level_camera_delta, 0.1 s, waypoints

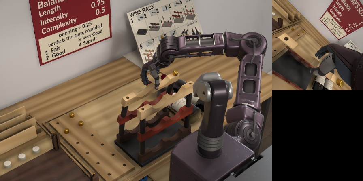R 51 933 1260, 8 99 -10, -63 12 76, 41, tips 12 13 105, 20 66 105, 6 67 106, -9 34 56, -18 33 50. Base. Camera 1209, 0 61 79, 100 1 0

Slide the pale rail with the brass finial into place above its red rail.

R500505500500500500499t500500500i500499500m500499500r500500500l500500500 B500499500
